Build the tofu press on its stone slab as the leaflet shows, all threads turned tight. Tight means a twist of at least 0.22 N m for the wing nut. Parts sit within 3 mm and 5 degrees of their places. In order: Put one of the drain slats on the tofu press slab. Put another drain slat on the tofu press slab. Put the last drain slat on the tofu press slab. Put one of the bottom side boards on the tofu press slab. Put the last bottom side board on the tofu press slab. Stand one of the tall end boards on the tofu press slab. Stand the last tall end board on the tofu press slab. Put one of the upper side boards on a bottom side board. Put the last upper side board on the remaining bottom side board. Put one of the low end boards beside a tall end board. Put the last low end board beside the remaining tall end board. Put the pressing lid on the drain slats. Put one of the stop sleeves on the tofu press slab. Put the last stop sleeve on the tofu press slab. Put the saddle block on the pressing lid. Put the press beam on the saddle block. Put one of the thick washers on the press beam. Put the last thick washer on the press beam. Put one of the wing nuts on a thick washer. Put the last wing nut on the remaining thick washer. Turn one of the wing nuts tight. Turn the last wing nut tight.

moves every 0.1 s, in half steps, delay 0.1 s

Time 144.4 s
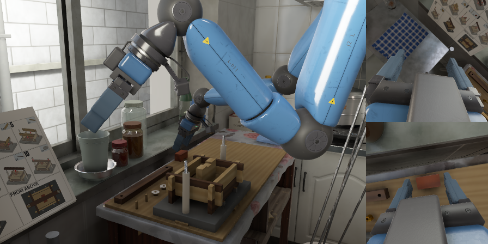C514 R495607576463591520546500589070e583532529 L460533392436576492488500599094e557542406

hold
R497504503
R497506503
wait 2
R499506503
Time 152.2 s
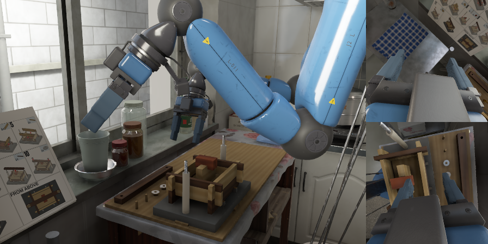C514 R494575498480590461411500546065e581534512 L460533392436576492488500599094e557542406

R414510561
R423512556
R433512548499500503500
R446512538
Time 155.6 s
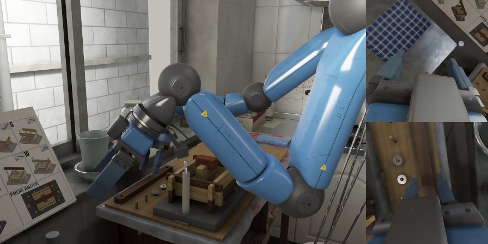C514 R469609516479589460412500547042e558545522 L460563392436576492488500599094e556572405

hold
hold
R498520501
R501534502
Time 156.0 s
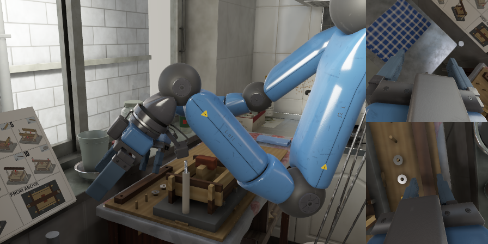C514 R469610516479589460412500547042e558545522 L460563392436576492488500599094e557572406

R501536502
R499530503
R499522503
R497516503
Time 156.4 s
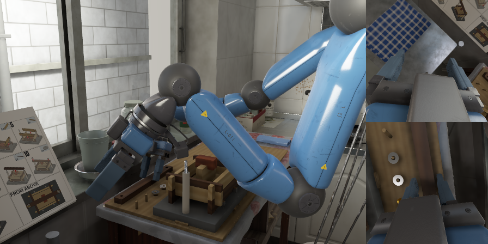C514 R470616516479589460411500547042e557544522 L460563392436576492488500599094e557572405

hold
R499506503
hold
R499504503500498500460
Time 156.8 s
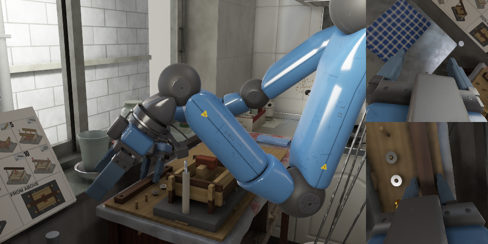C514 R470617516479589460412500547042e556543522 L460563392436576492488500599094e557572405

R499502503500498500460
R497502503500500500460
hold
R498504501500500500462
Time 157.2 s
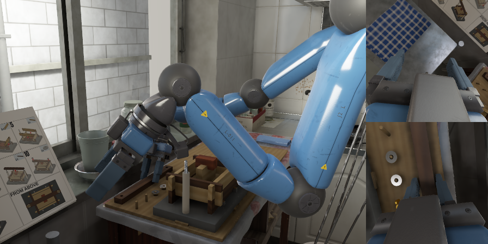C514 R470617516479589460411500546030e556543522 L460563392436576492488500599094e557572405

hold
hold
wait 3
R499498503 L499496503
R499486503e502486495 L499484503e501482497
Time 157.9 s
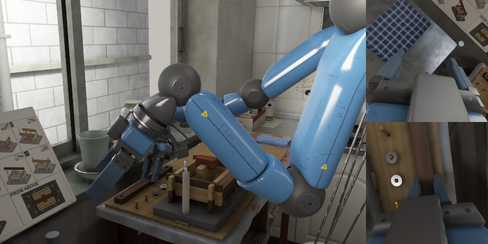C514 R470617516479589460411500546029e557543522 L460563392436576492488500599094e556572405

R497468503e500466496 L499466503e501464497
R497454503e500460496 L499454503e499456496
R499452503e505466496 L501452504e494458496
R499456503e504468494 L500456504e497460497
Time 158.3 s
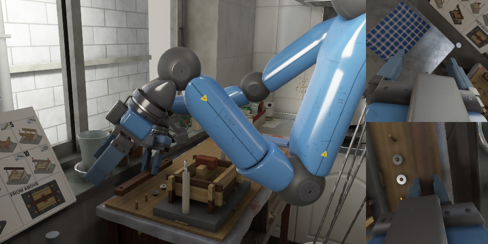C514 R470608516479589460411500546029e557535522 L460554392436576492488500599094e556563405

R499466503e502464495 L497464503e501460497
R499480503e497460497 L497478503e510464498
hold
hold
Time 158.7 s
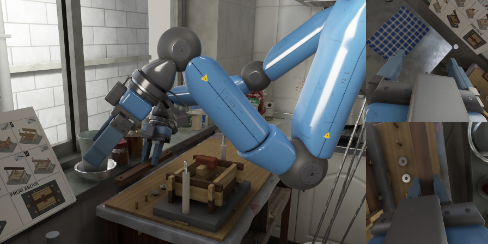C514 R470602516479589460411500546029e556527522 L460548392436576492488500599094e557556406

hold
hold
hold
R509488496
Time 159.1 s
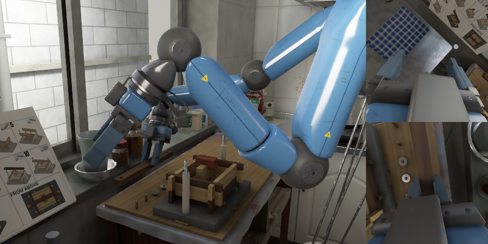C514 R470602516479589460411500546029e556528522 L460548392436576492488500599094e557557406

R523474489
R541464480
R554454474
R567446467
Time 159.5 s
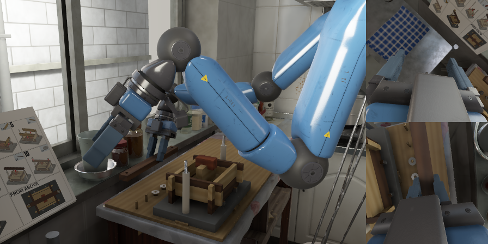C514 R478594511479589460411499546029e568540518 L460548392436576492488500599094e557557406

R573438463
R576436459
R577434461
R577436461
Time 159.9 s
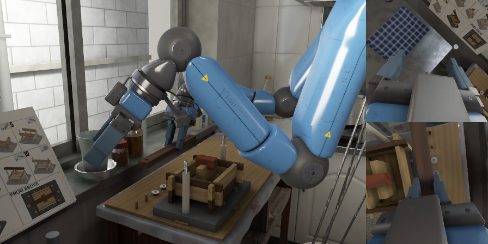C514 R495580502478589460411499546029e583550513 L460548392436576492488500599094e557557406

R576440459497500499500
R571452462
R566466466
R555488470
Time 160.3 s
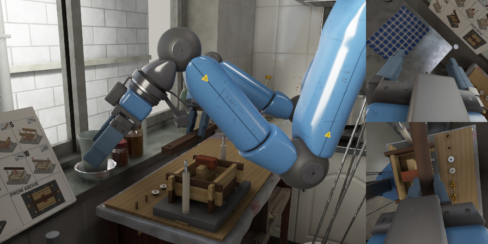C514 R511569493478589460412499547029e594554510 L460548392436576492488500599094e557557406

R544508474
R528520483
R510526494
R503518501
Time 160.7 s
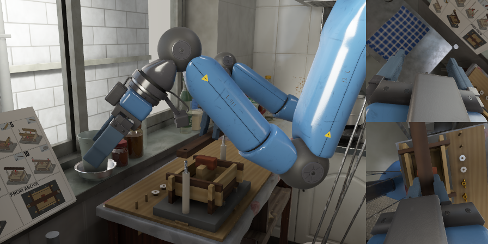C514 R518572489479589460411500546029e601557508 L460548392436576492488500599094e557557406

R499508503
hold
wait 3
R500500504
R500498504
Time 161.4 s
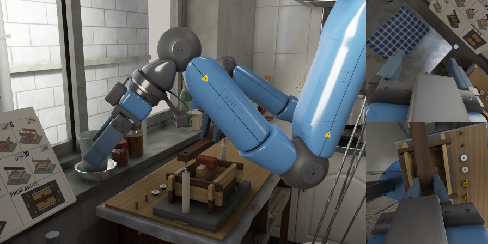C514 R518573489479589460411500546029e601557508 L460548392436576492488500599094e557557406

hold
hold
hold
R501504502
R501508502
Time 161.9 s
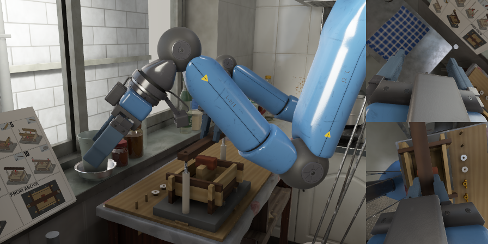C514 R518572489479589460411500546029e601557508 L460548392436576492488500599094e557557406

R501510502501500502500
R499512503
R499514503
R499514503
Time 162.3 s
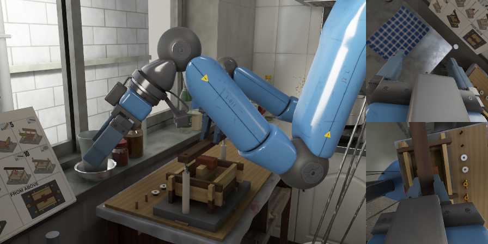C514 R518575489478589460411499546029e603557508 L460548392436576492488500599094e557557406

R499512503
R500512504
R500512504
R499512503
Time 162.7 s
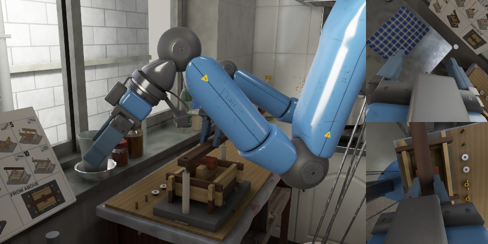C514 R518577489478589460411499546029e604557508 L460548392436576492488500599094e557557406

R499512503
R499512503
R499512503
R500512504
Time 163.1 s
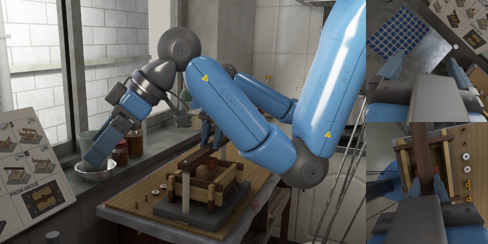C514 R518580489478589460411499546029e605557507 L460548392436576492488500599094e557557406

R500512504
R499512503
R499512503
hold
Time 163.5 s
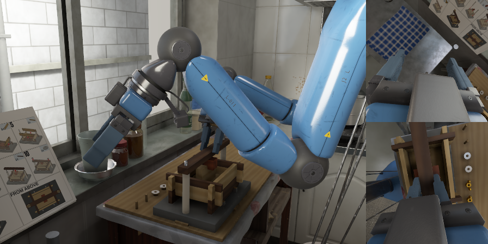C514 R518582489478589460411499546029e606558507 L460548392436576492488500599094e557557406

hold
R499502503
hold
hold
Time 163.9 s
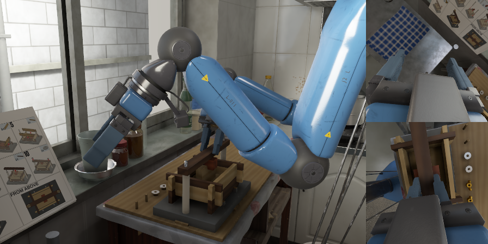C514 R518582489478589460411499546029e606558507 L460548392436576492488500599094e557557406

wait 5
R499502503500500500510
R499502503500500500508
hold
hold
hold
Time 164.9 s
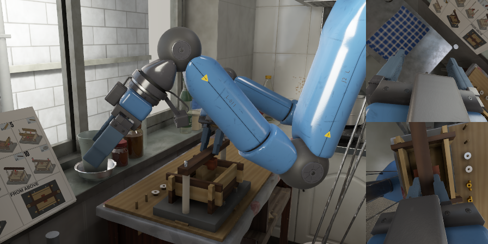C514 R518582489478589460411499546039e606558507 L460548392436576492488500599094e557557406

hold
R499500503
R499484503
R499466503
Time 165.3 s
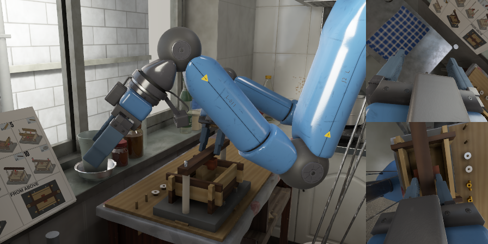C514 R518582489478589460411499546037e605558507 L460548392436576492488500599094e557557406

R493456505
R486456508
R465472516
R442496523501500497500
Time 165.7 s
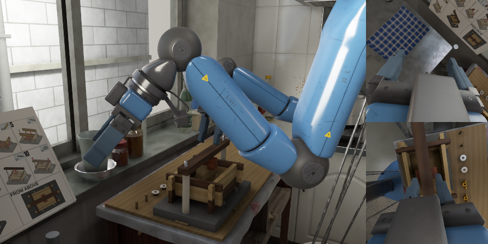C514 R516572489478589460411499546037e598556508 L460548392436576492488500599094e557557406

R426530531513500490500
R418560536526500485497
R420580538534500482500 L499502503
R427588537537500484500
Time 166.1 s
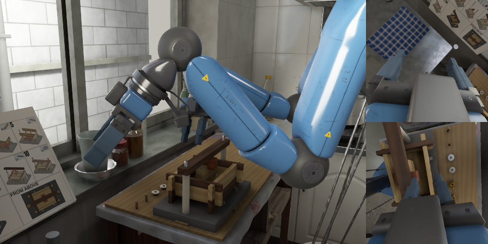C514 R500580496486595472411501546037e582549508 L460548392436576492488500599094e557557406

R434588534535500486500
R442584533532502488500
R453578529522500491500
R466572522515500494500
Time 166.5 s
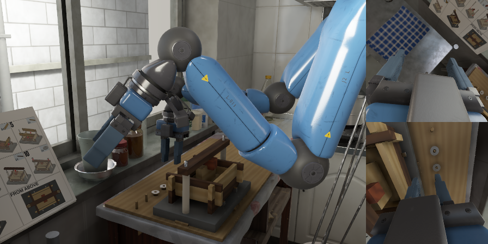C514 R487599503498600495412500547034e566539506 L460548392436576492488500599094e557557406

R478562515
R490550508
R498532505
hold
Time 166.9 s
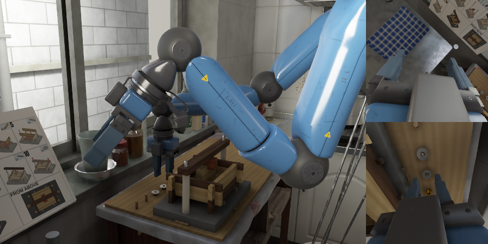C514 R483611505500600500412500547034e561535506 L460548392436576492488500599094e557557406

hold
hold
hold
hold
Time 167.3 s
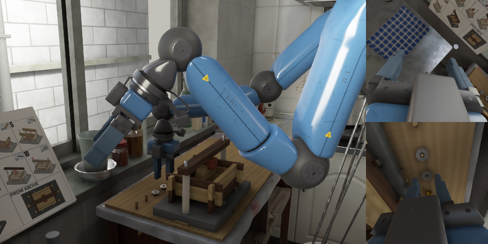C514 R483611505499600500412499547034e561535506 L460548392436576492488500599094e557557406

hold
R498504501
hold
hold
R499514503
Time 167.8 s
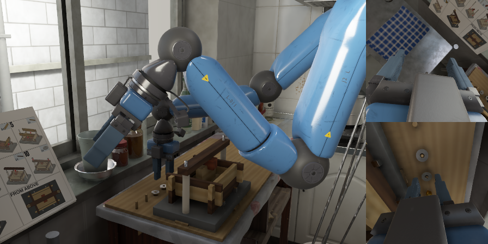C514 R483611505499600500412499547034e561535506 L460548392436576492488500599094e557557405

R499524503501498497500
R501526502
R499522503500500500500
R499518503
